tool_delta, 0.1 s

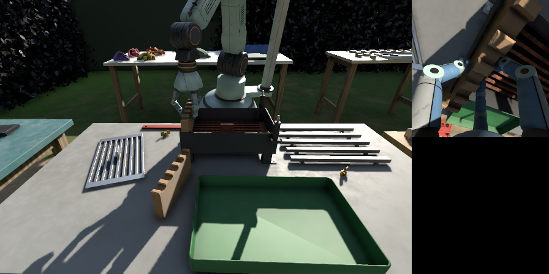R -63 302 695, 0 100 0, 100 0 -4, 32, tips 0 -25 147, 21 12 146, -20 12 146. Base. Camera 451, -1 50 87, 100 2 0

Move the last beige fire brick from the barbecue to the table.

R500500501500500500481t500513494i487492493m512492493 B500500500
